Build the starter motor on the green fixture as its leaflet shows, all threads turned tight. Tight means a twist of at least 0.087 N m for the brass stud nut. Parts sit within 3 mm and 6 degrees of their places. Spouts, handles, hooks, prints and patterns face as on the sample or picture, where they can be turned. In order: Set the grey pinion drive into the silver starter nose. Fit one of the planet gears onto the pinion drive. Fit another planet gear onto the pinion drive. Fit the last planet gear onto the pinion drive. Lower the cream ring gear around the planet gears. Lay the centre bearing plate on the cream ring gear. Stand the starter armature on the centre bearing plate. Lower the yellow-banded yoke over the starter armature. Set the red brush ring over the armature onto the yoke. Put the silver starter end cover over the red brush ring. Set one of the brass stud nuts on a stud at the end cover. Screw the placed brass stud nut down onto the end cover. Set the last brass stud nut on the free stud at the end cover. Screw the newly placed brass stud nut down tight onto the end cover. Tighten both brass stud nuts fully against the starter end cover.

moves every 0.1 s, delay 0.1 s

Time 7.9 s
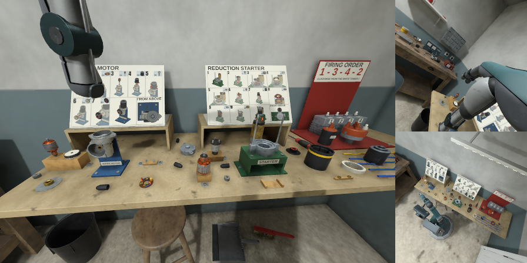C524 R478495274453588509416452526096t515488623i521606624m504606625e564544256 E496524

hold
R500499500
R500497500e500497500
R500493500e501493500
R500489500e501489500
R500486500e501486500
R500484500e501483500
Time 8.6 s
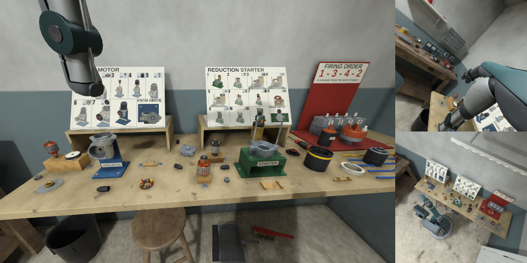C524 R478495274453588509416452526096t515488623i521606624m504606625e563543256 E496524

R500481500e501480500
R500477500e498478500
R500474500e494477501
R500473500e492477502
R500476500e496478501
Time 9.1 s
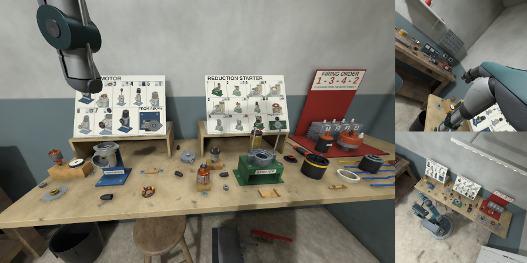C524 R478494274453588509416452526096t515488623i521606624m504606625e561543256 E496524

R500477500e499478500
R501479500e501478500
R500479500e501479500
R500478500e500479500
R500478500e499478500
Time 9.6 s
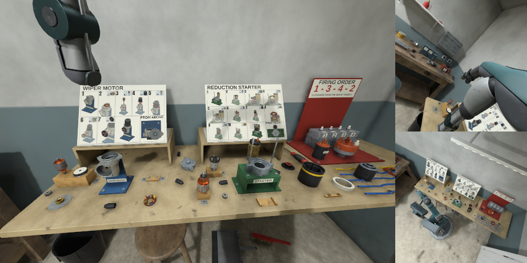C524 R478493274453588509416452526096t515488623i521606624m504606625e561543256 E496524

R500479500e501479500
R500478500e500479500
R500479500e501479500
R500480500e502479500
R500480500e502479499
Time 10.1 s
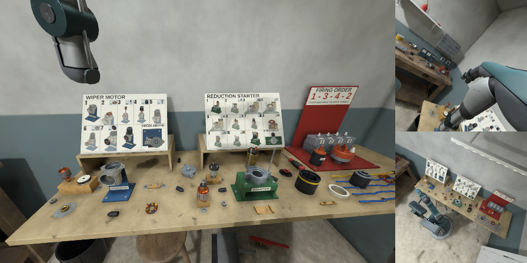C524 R478493274453588509416452526096t515488623i521606624m504606625e561543256 E496524

R500478500e499478500
R500478500e499478500
R500479500e500479500
R500479500e501479500
R500479500e501479500
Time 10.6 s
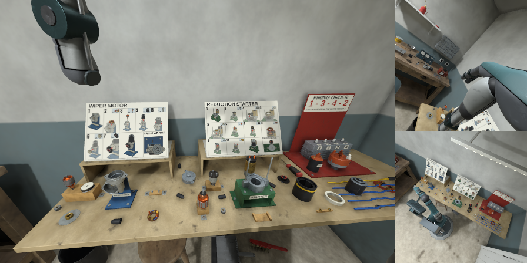C524 R478493274453588509416452526096t515488623i521606624m504606625e561543256 E496524

R500479500e501479500
R501479500e501479500
R500478500e499479500
R500478500e500478500
R500479500e502478499
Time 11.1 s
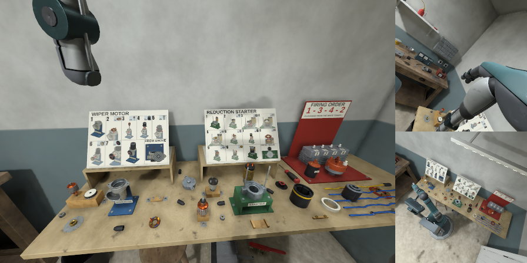C524 R478493274453588509416452526096t515488623i521606624m504606625e561542256 E496524

R501478500e501478500
R501477500e499478500
R500479500e501478500
R499479500e501479500
R500478500e500479500
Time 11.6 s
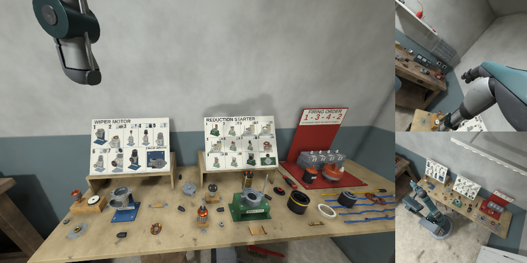C524 R478494274453588509416452526096t515488623i521606624m504606625e561543256 E496524

R500478500e500478500
R500478500e500478500
R500478500e500478500
R500478500e500478500
R500478500e500478500
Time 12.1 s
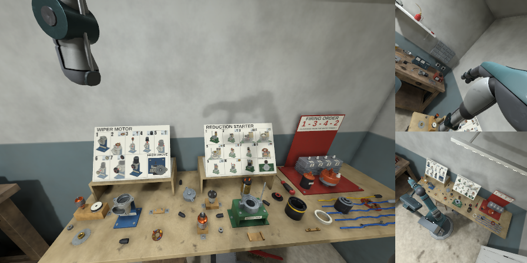C524 R478494274453588509416452526096t515488623i521606624m504606625e561543256 E496524

R501478500e500478500
R500478500e500478500
R500479500e501478500
R500480500e503479499
R500483500e507480498
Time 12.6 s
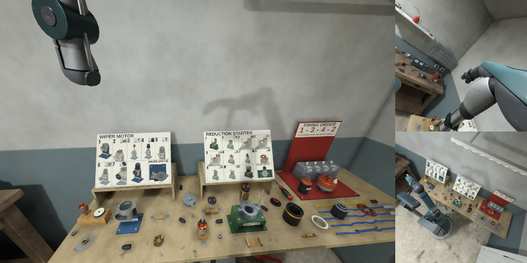C524 R478494274453588509416452526096t515488623i521606624m504606625e562543256 E496524

R500486500e509482498
R501490500e505487499
R500493500e501493500
R500496500e499497500
hold
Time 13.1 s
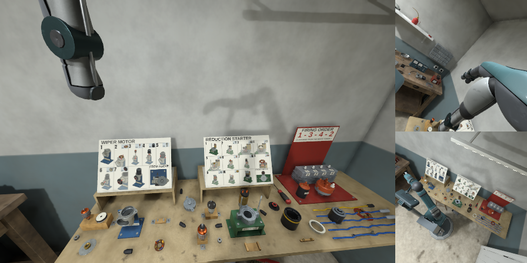C524 R478495274453588509416452526096t515488623i521606624m504606625e564544256 E496524

hold
hold
R500498500
R500494500e499494500
R500489500e500488500
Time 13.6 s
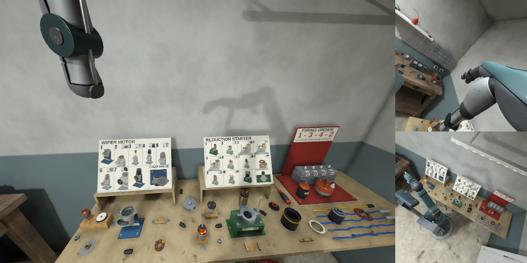C524 R478495274453588509416452526096t515488623i521606624m504606625e563544256 E496524

R500483500e501483500
R500479500e499480500
R500475500e495477501
R500473500e492477502
R500475500e495478501
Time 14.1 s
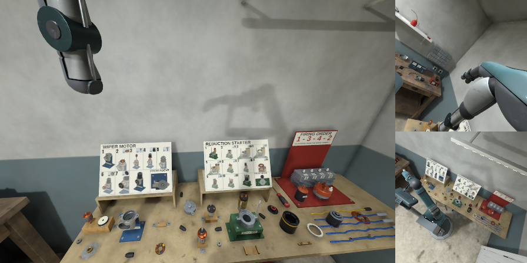C524 R478494274453588509416452526096t515488623i521606624m504606625e561543256 E496524

R500478500e500478500
R500477500e499478500
R500478500e501478500
R500479500e501478500
R500478500e500478500
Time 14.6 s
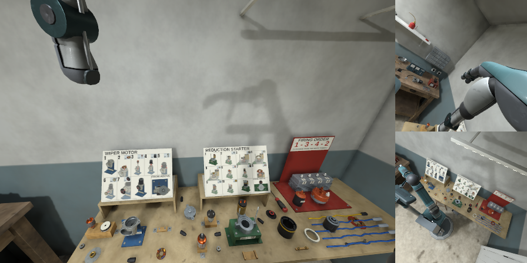C524 R478494274453588509416452526096t515488623i521606624m504606625e561543256 E496524

R501478500e501478500
R500478500e500478500
R500477500e499478500
R500478500e501478500
R500479500e502478499
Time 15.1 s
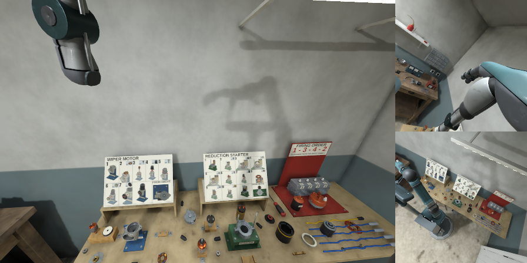C524 R478493274453588509416452526096t515488623i521606624m504606625e561542256 E496524

R500478500e501478500
R500478500e500478500
R500477500e499478500
R500477500e499478500
R500478500e500478500
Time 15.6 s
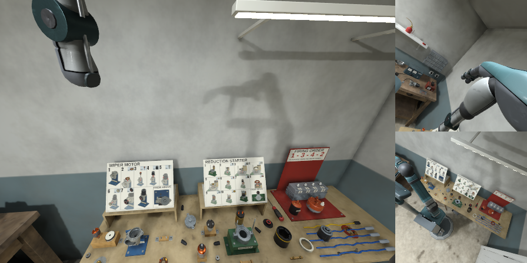C524 R478493274453588509416452526096t515488623i521606624m504606625e561542256 E496524

R500479500e500479500
R501479500e501479500
R500480500e502479499
R500482500e506480498
R500486500e509482497
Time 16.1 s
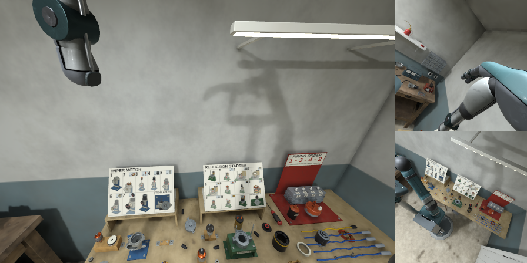C524 R478494274453588509416452526096t515488623i521606624m504606625e562543256 E496524

R501491500e507488498
hold
hold
hold
E502511
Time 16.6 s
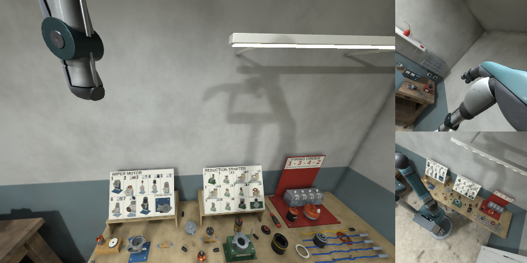C524 R478495274453588509416452526096t515488623i521606624m504606625e564544256 E496524

E506536
E511568
E515592
E515597
E512578
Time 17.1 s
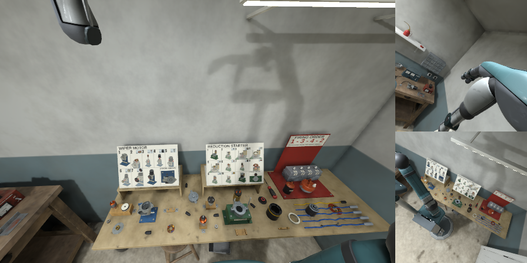C539 R480489276454588511417452529096t515488623i521606624m504606625e565538254 E498539

hold
hold
hold
hold
hold
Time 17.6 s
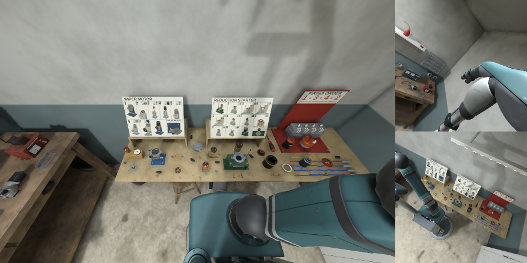C552 R482484279454588513418452532096t515488623i521606624m504606625e566533255 E500552

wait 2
B500500499
B500500494
B500500487
B500500478
B500500471
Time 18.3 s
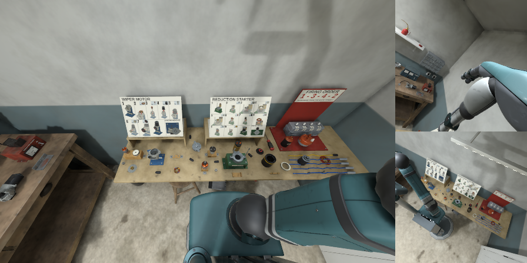C552 R482484279454588513418452532096t515488623i521606624m504606625e566533255 E500552

B500500464
B500500457
B499500450
R501500501 B499500444
B500500438
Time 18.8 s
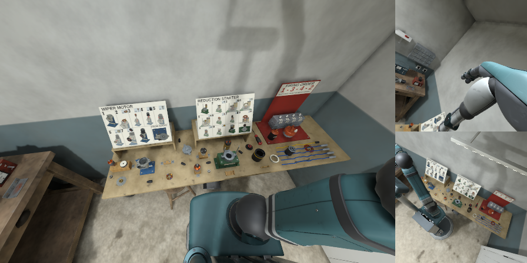C552 R482484279454588513418452532096t515488623i521606624m504606625e566533255 E500552

B500500433
B500500428
B499500424
B499500421
R500499500 B499500418
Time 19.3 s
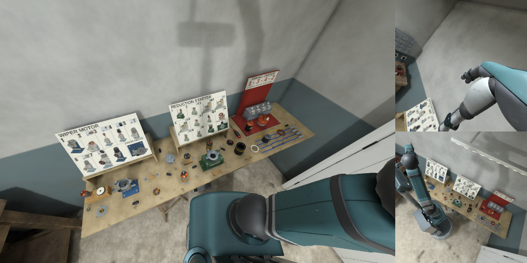C552 R482484280454588513418452532096t515488623i521606624m504606625e566533255 E500552

B500500415
B500500413
B500500412
R501500500 B499500412
B499500412
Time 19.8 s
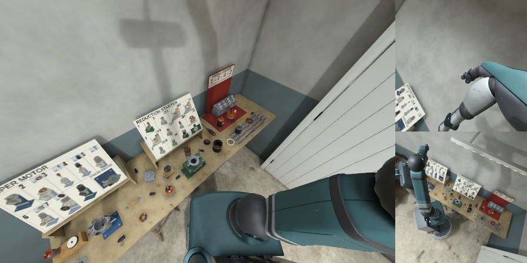C552 R482484280454588513418452532096t515488623i521606624m504606625e566533255 E500552

B499500413
B500500414
B500500417
B500500420
R500500500500500500500 B499500424
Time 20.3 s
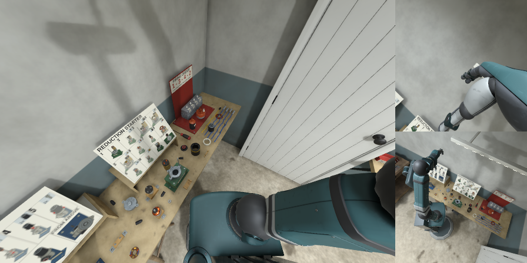C552 R482484280454588513418452532096t515488623i521606624m504606625e566533255 E500552

B499500428
B499500433
B500500437
B500500443
B500500450
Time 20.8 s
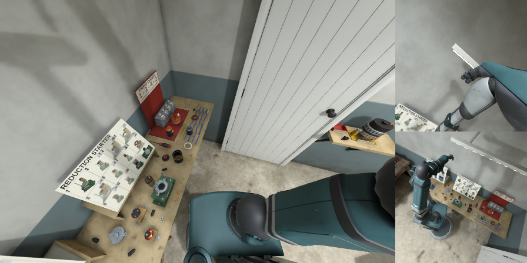C552 R482484280454588513418452532096t515488623i521606624m504606625e566533255 E500552

B500500457
B500500463
B500500471
R500500500 B499500478
B500500486
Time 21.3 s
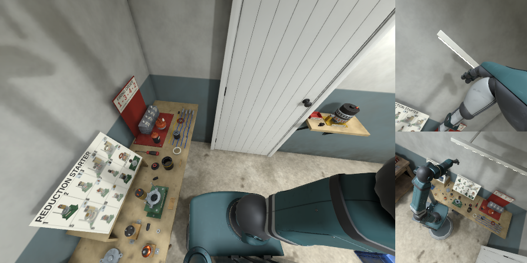C552 R482484280454588513418452532096t515488623i521606624m504606625e566533255 E500552

B500500493
B497500498
R500500500 B491500499
B483500499
B474500498
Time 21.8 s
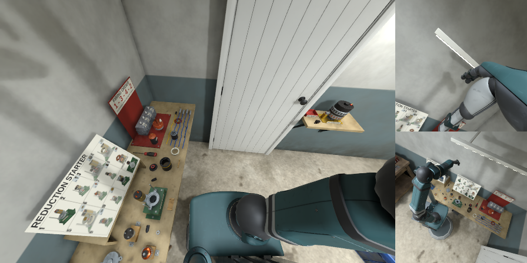C552 R482484279454588513418452532096t515488623i521606624m504606625e566533254 E500552

B466500496
B459500495
B453500494
B447500494
B442500493
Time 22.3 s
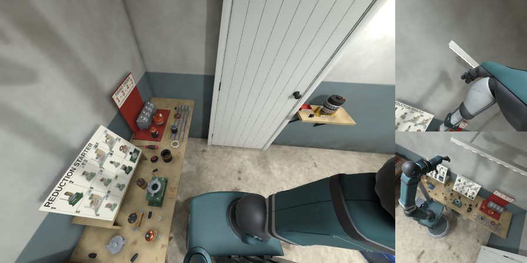C552 R482484279454588513418452532096t515488623i521606624m504606625e566533254 E500552

B437501492
B432501492
B429501493
B427500494
B426501492
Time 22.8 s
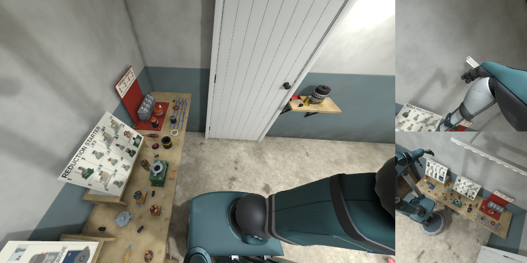C552 R482484279454588513418452532096t515488623i521606624m504606625e566533255 E500552

B425501491
B425501491
B426500494
B429500493
B431500492
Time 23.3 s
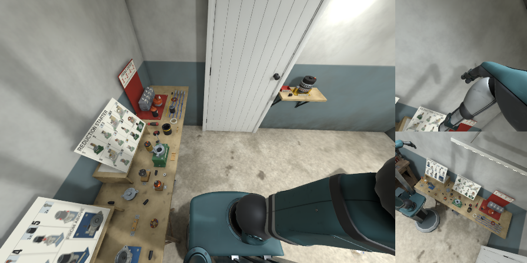C552 R482484279454588513418452532096t515488623i521606624m504606625e566533255 E500552

B435501491
B440501493
B446500495
B451500496
B457500495
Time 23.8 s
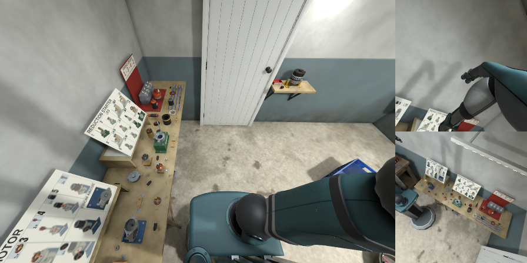C552 R482484279454588513418452532096t515488623i521606624m504606625e566533255 E500552

B465500495
B473500497
B480500497
B487500498
hold
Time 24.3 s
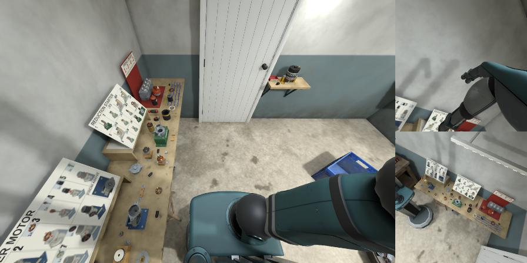C552 R482484279454588513418452532096t515488623i521606624m504606625e566533255 E500552

hold
hold
hold
hold
hold
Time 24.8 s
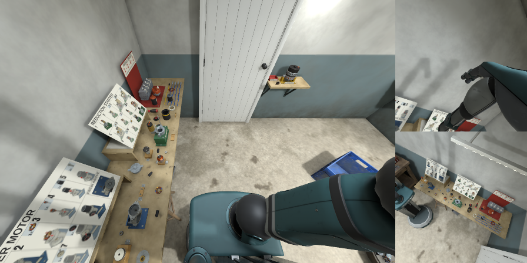C552 R482484279454588513418452532096t515488623i521606624m504606625e566533255 E500552

hold
hold
hold
hold
E504500
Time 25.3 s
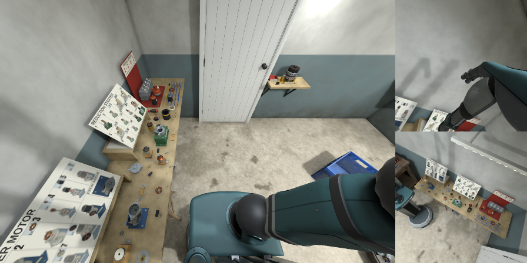C552 R482484279454588513418452532096t515488623i521606624m504606625e566533255 E500552

E521500
E550499
E585498
E616496
E638495
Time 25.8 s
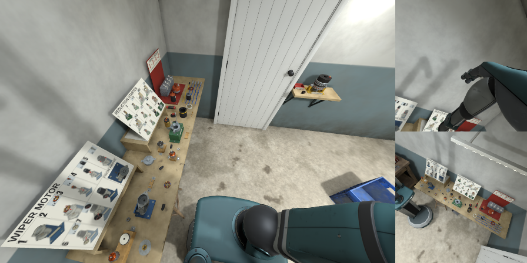C551 R496484284459588525430452554096t515488623i521606624m504606625e570533237 E516552

E647495
E643495
E625496
E595497
E558498
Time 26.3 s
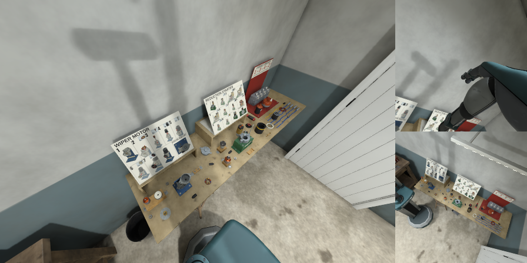C550 R534485278485588546481452586096t515488623i521606624m504606625e560534194 E556550

hold
hold
hold
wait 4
Ri499500500m500493500
Ri497500500m500467494
